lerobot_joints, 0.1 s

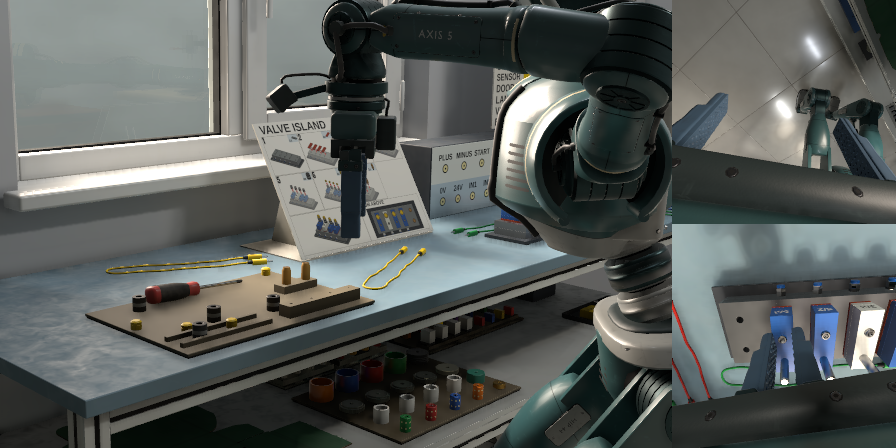R joints 91 124 -93 49 -89 88 136, -46 -793 85, 0 -1 -100, 50 87 -1, 18. L joints -5 116 20 114 119 -92 30, 348 370 259, 0 0 -100, 0 -100 0, 110. Torso joints 302. Base. Camera 288 1441 475, 7 -98 -21, -100 -8 1
{"right_j1.pos": 91.0, "right_j2.pos": 124.0, "right_j3.pos": -93.1, "right_j4.pos": 49.5, "right_j5.pos": -89.2, "right_j6.pos": 87.6, "right_j7.pos": 135.6, "right_grip.pos": 16, "left_j1.pos": -4.7, "left_j2.pos": 115.6, "left_j3.pos": 20.3, "left_j4.pos": 114.0, "left_j5.pos": 119.3, "left_j6.pos": -92.3, "left_j7.pos": 30.3, "left_grip.pos": 100, "t1.pos": 302.2, "forward.pos": 0.0, "left.pos": 0.0, "turn_left.pos": 0.0}

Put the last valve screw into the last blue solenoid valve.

{"right_j1.pos": 91.6, "right_j2.pos": 123.8, "right_j3.pos": -94.0, "right_j4.pos": 49.2, "right_j5.pos": -89.5, "right_j6.pos": 87.3, "right_j7.pos": 106.8, "right_grip.pos": 17, "left_j1.pos": -4.8, "left_j2.pos": 115.2, "left_j3.pos": 20.0, "left_j4.pos": 114.4, "left_j5.pos": 118.8, "left_j6.pos": -91.9, "left_j7.pos": 30.5, "left_grip.pos": 100, "t1.pos": 306.1, "forward.pos": 0.0, "left.pos": 0.0, "turn_left.pos": 0.0}
